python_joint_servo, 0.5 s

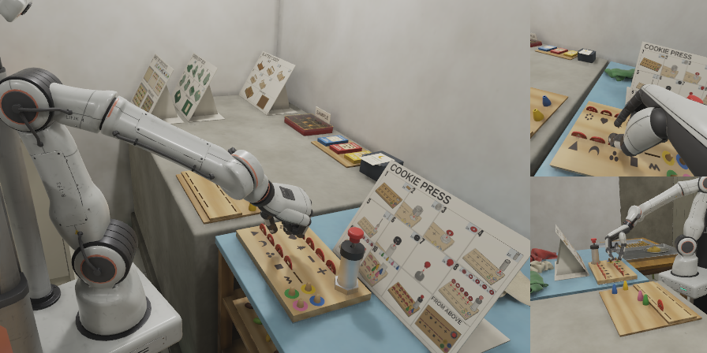R joints 37 -22 138 39 41 -50, 474 -123 920, 21 33 -92, 91 -41 6, 6, tips 21 47 177, 22 86 178, 9 62 105, -14 57 94, -30 55 84. Torso joints 356. Base. Camera -196 -792 1520, 60 67 -44, 76 -65 6
arm.servo_j([0.642, -0.390, 2.415, 0.676, 0.724, -0.875])
arm.gripper.move(0.006)
arm.move_thumb(0.021, 0.047, 0.177)
arm.move_index(0.022, 0.086, 0.178)
arm.move_middle(0.009, 0.062, 0.105)
arm.move_ring(-0.014, 0.057, 0.094)
arm.move_little(-0.030, 0.055, 0.084)
torso.move(0.356)
base.move(0.000, 0.000, 0.000)

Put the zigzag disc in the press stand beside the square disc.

arm.servo_j([0.204, -0.419, 2.423, 0.271, 0.446, -0.088])
arm.move_index(0.022, 0.086, 0.179)
arm.move_middle(0.009, 0.061, 0.105)
arm.move_ring(-0.014, 0.057, 0.093)
